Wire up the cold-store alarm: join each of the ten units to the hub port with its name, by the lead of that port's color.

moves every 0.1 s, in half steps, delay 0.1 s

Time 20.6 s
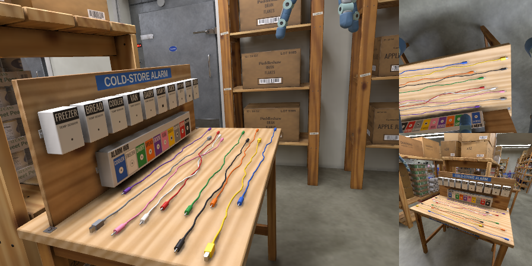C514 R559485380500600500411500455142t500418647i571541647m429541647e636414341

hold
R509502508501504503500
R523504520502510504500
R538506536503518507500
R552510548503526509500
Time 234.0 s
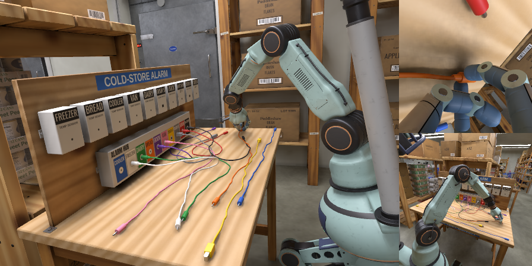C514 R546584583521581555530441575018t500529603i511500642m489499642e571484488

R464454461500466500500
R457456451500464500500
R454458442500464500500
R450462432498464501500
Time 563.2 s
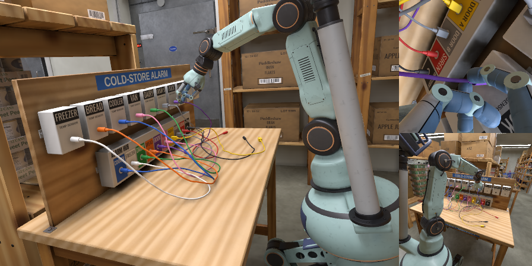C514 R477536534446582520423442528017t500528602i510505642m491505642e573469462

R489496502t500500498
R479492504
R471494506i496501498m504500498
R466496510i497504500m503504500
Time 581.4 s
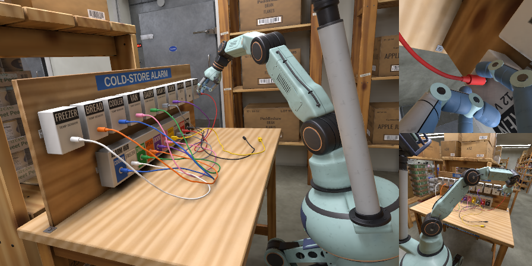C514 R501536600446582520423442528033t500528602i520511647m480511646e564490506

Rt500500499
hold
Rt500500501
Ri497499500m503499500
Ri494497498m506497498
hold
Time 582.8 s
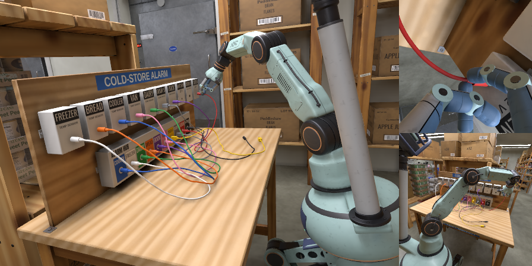C514 R502537600446582520423442528017t500528603i510505642m491505641e564489505

Ri495498497
Rt500500499
R498500501t500500498m504499498
R490494504t500500497i496499498
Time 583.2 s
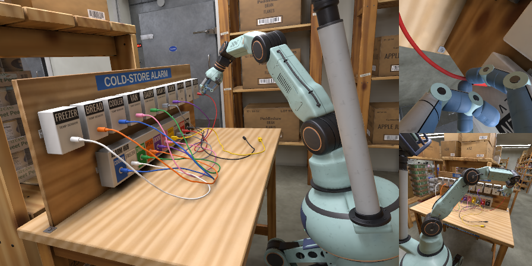C514 R502537599446582520423442528015t500527602i509504641m492504641e565489505

R481488507
R470490509i496502499m504501499
R464494511t500501501i497504500m503503500
R461494513i501507503m499506502
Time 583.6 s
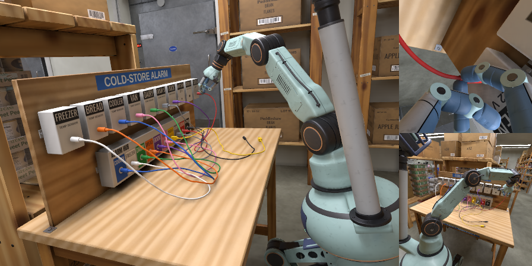C514 R499535601446582520423443528015t500527599i509496639m491496639e563491507

R458494512
R466500510
R475506506
R491506501t500499500
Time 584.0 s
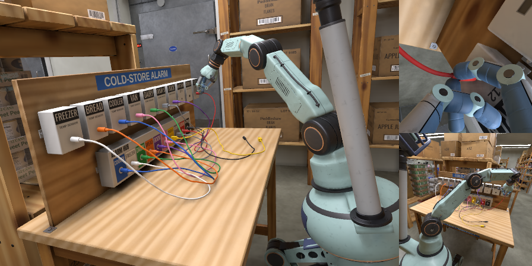C514 R496534602447582520423443528024t500528601i511488635m491488635e561495511

R505508497t500499499i500510504
R513508494i500508504m500507504
R516506492i499504502m500504502
R511504495i498500500m502500499
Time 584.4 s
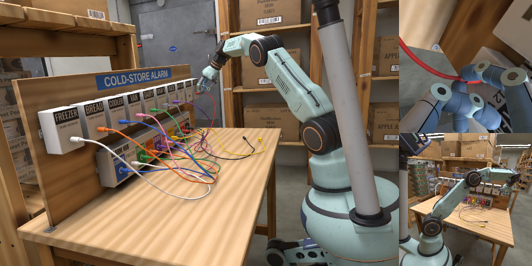C514 R498535601446582520423442528017t500527600i511497639m490497639e563492508

Rt500500501i500501500m501500499
Ri500502501m500501500
Rt500500498i500504501m500504501
Rt500499499i504502501m496502501
Rt500499499i504501500m496501500
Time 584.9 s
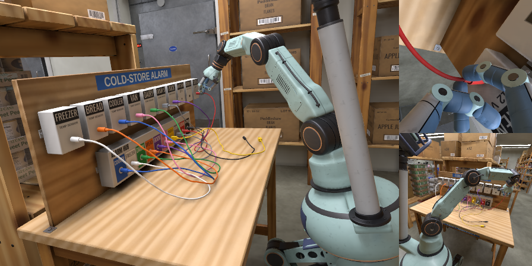C514 R499535600446582520423442528016t500527599i511499640m490499639e564490507

Rt500499498i505500499m495500499
Rt500500499i504505501m496505502
Ri505509504m495509504
Rt500501501i503509504m497509504
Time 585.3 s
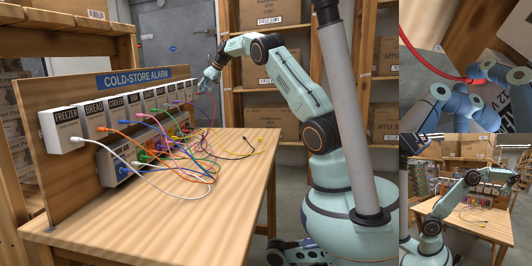C514 R499535600446582520423442528022t500527598i516501640m485501640e564490507

Rm498506503
Rt500501502i501504502m499503502
Rm499502502
Rt500499499i501502502m499502502
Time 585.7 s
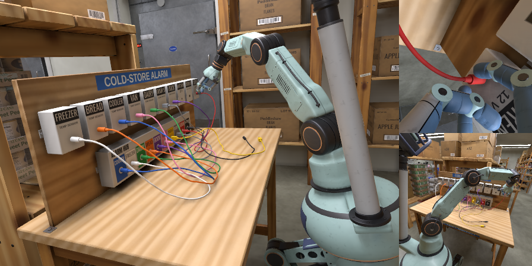C514 R499535600446582520423442528030t500528600i518510645m482509644e564490507

Rt500499499i501501502m499502502
Rm499501502
Rt500500499
R502496499t500501503
R510480496t500502504
R517462494500502500500t500501504
R521454489501510502500
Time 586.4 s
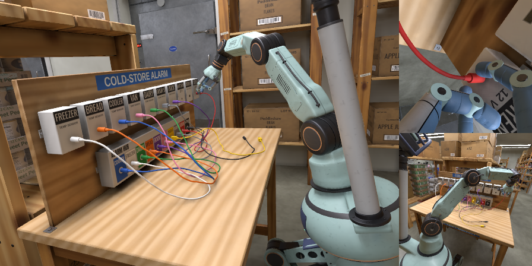C514 R500534600446582520423442528032t500528601i520511647m481511647e564490506

R524458485501520502500
R527474478500528500500
R531488471500534500500
R536502463500534500500
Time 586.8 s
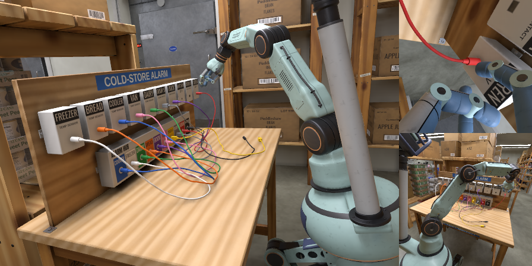C514 R505525597448581527428441538033t500528602i520511647m481511647e566483498

R542512457502534499500
R547522454502536499500
R547528451500536500500
R550536445500534500500
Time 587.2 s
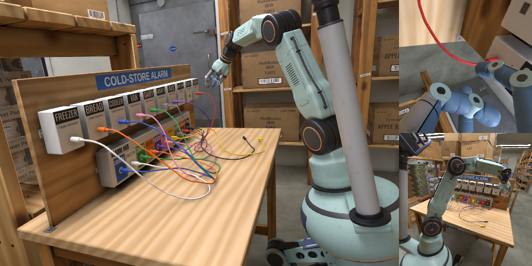C514 R514528589457580541441441554033t500528603i520511647m481511647e570474481

R552542444500534500500
R554548443500536500500
R554554443501534497500
R552556444501534497500
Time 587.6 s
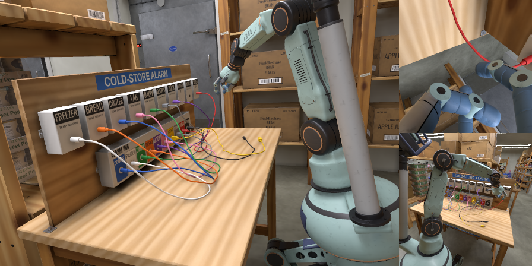C514 R526537577468580551458440568033t500528602i520511647m481511647e574469465

R550554447500532500500
R543550452500530500500
R537546460500528500500
R531542466500524500500
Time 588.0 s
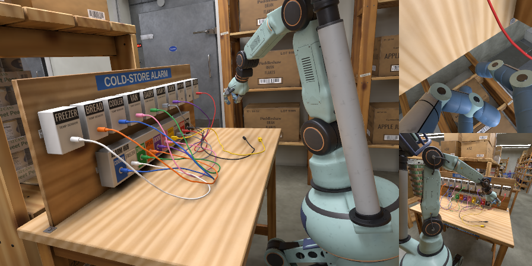C514 R537548566482579558475439575033t500528603i520511647m481511647e579467454

R528540470500522500500
R523534473500522500500
R522534474498522501500
R521534477498522501500
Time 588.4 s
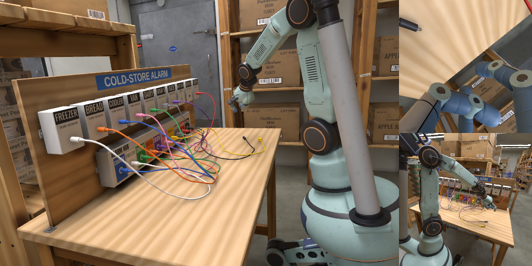C514 R544557559491579561489438578033t500528602i520511647m481511647e581467451

R518536479500520500500
R518544479500512500500
R519550478500506500500
R516542485
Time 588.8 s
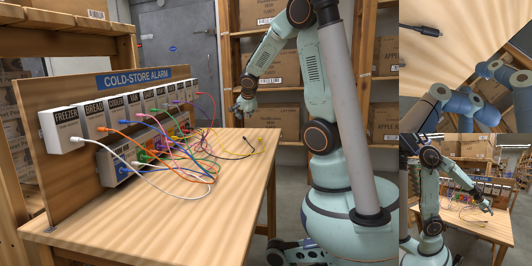C514 R548565554499579561499439579033t500528602i520511647m481511647e581467452

R507528493
R503516498
hold
R500500500
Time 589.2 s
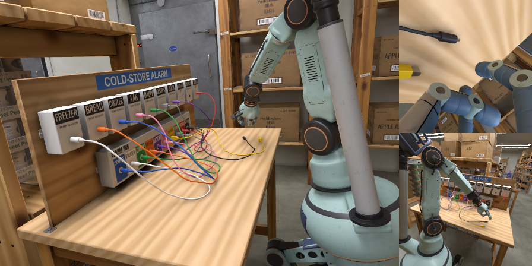C514 R550572552500579562500438579033t500528602i520511647m481511647e580467454

hold
B499501500
B491505500
B479513500
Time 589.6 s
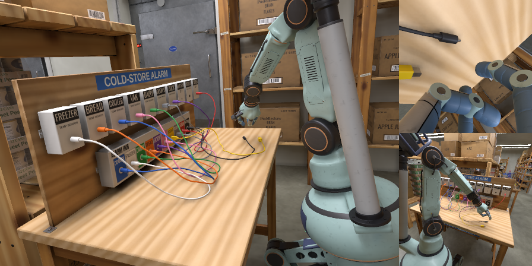C514 R550572552500579561500439579033t500528602i520511647m481511647e580467454

R504498495500500500500 B468520500
R503496493 B465521500
B471517500
B484510500
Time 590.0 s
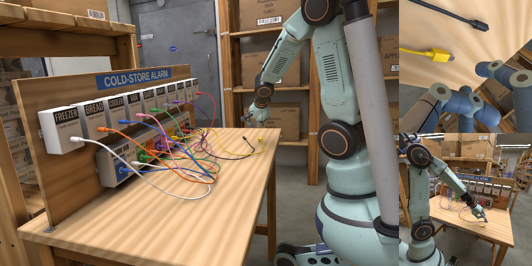C514 R560572539500579561500439579033t500528603i520511647m481511647e588467443

hold
hold
hold
hold
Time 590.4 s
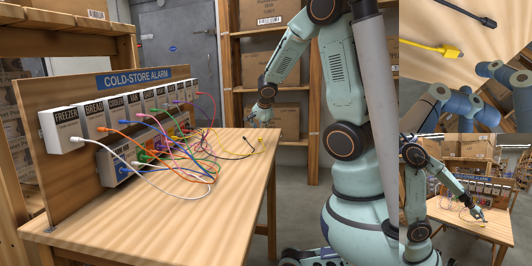C514 R561572538500579561500439579033t500528602i520511647m481511647e591467439

hold
hold
hold
R500514500493500500500
R500528500486500500500
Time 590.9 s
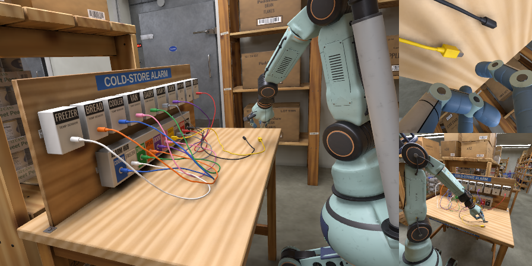C514 R561572538500579561500439579033t500528602i520511647m481511647e591467439

R500538500481498500500
R501544497481498500500
R501542497487498501500
R500538500
